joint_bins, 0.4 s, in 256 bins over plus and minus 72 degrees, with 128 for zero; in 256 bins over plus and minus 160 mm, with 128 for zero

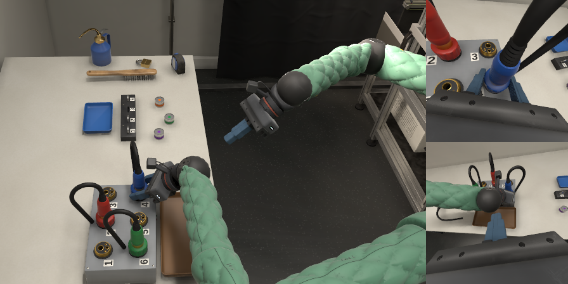R joints 82 0 -75 102 -123 63 35, 628 430 311, 29 71 -64, 93 -37 0, 0. L joints 96 78 -112 112 -148 61 87, 779 620 104, 65 40 -64, 52 -85 0, 48. Torso joints 655. Camera 45 1106 1183, 49 -51 -71, -67 -74 8

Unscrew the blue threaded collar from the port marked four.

128 128 128 128 128 128 128 0 128 111 128 119 140 174 167 90 127
